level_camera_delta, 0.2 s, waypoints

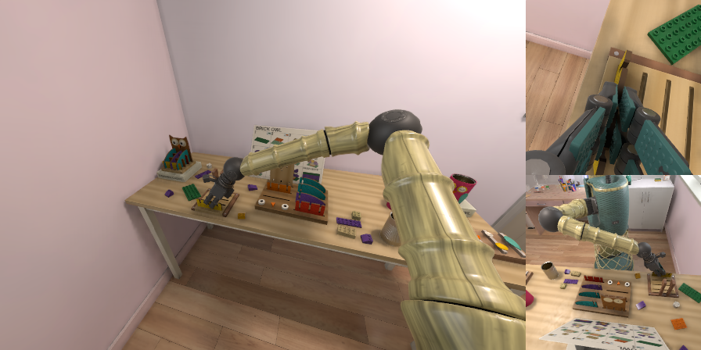R -230 515 587, -56 82 15, 26 0 97, 5. Base. Head -8 33. Camera 571, 0 54 84, 100 0 0

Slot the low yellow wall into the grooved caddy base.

R499505500499500499495 B500500500
